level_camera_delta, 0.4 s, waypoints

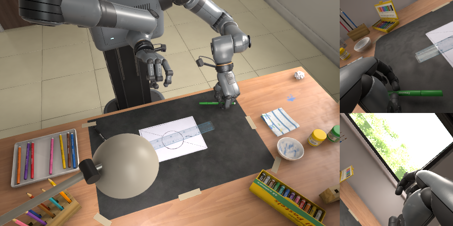R -37 553 532, 10 63 -77, 41 -73 -55, 26, tips 17 17 108, 27 75 109, 6 44 75, -13 41 66. L 188 734 616, -15 99 -4, -51 -4 86, 0, tips 15 -37 106, 24 -53 108, 6 -44 66, -13 -41 59. Camera 741, -1 79 62, 100 1 0

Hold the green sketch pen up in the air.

R506511499500500500501t500500500i499501501m500500500r500500500 L459448480494495518500t504491497i499509494m500499498r500500499
